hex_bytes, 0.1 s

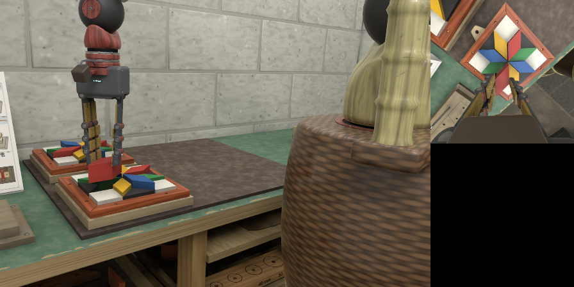R -216 206 717, 0 100 -1, 99 0 -14, 34. Base. Camera 1186, 1 23 97, 100 -5 0

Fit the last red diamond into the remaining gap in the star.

8037F9820800800800CFA800800800
